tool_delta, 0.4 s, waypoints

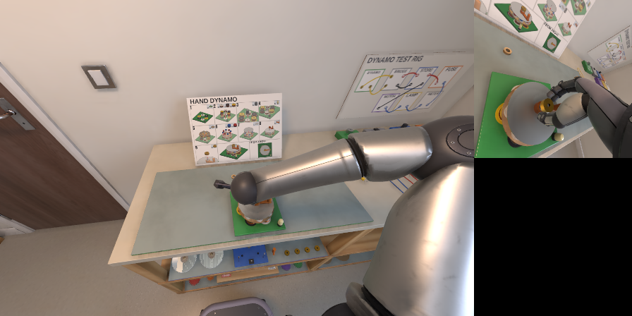R 65 454 288, 0 100 1, 57 -1 82, 32, tips 13 17 104, 20 61 105, 6 62 105, -9 34 55. Base. Camera 545, 0 69 72, 100 0 0

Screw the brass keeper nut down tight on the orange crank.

R500499500501500441499t500500500i500500500m500500500r500500501 B500500500
